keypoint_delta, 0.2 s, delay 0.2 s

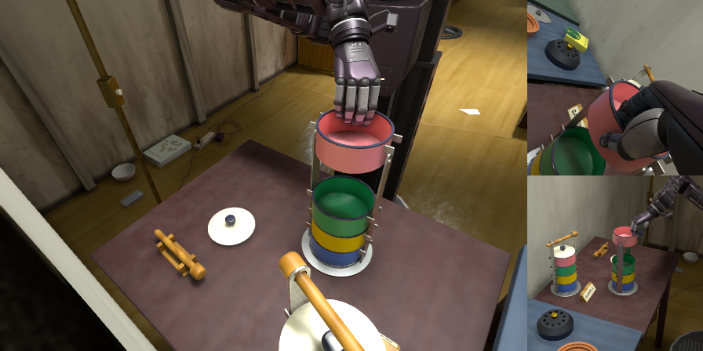R 142 275 437, 1 98 -19, 2 -19 -98, 0, tips 15 36 104, 18 47 106, 4 42 104, -10 40 102, -23 42 91. Base. Camera 564, -5 67 74, 100 7 0

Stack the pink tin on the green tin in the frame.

R500530500501501501500501501t495528484i498479490m500496497r501496498l500498499 B500500500
